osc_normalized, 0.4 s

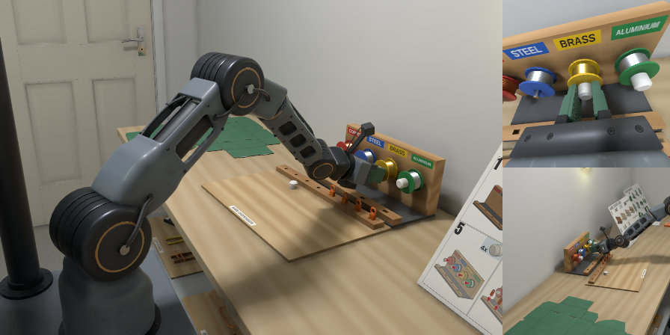R 728 184 888, 94 4 -34, 5 -100 0, 21. Base. Camera -4 -639 1314, 40 84 -37, 90 -43 2

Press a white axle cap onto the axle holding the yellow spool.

[0.025, 0.002, 0.000, 0.000, 0.000, 0.000, 1.00, -0.002, 0.000, 0.001]
